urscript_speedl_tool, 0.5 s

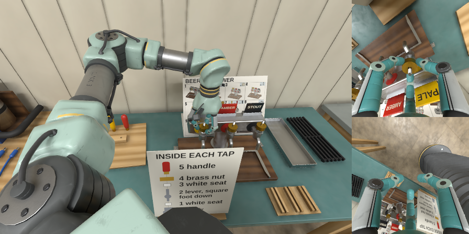R 445 300 -4, 0 100 0, -99 0 -12, 35, tips 0 -25 147, 22 13 147, -22 13 146. L 102 446 440, 0 100 0, -100 0 -2, 29, tips 0 22 147, 21 -11 146, -19 -12 146. Base. Head 45 42. Camera 669, 0 67 74, 100 0 0

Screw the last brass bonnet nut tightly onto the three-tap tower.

speedl(in_tool([0.000, 0.000, 0.000, 0.00, 0.00, 0.00]), a=5) # right
rq_move(191) # right
set_thumb([0.000, 0.000, 0.000]) # right
set_index([0.000, 0.000, 0.000]) # right
set_middle([0.000, 0.000, 0.000]) # right
speedl(in_tool([0.001, 0.000, 0.001, -0.01, 0.00, 2.07]), a=5) # left
rq_move(230) # left
set_thumb([0.000, 0.000, 0.000]) # left
set_index([0.001, -0.002, 0.002]) # left
set_middle([-0.001, 0.003, 0.002]) # left
set_base([0.000, 0.000, 0.000])
set_head([0.00, 0.00])
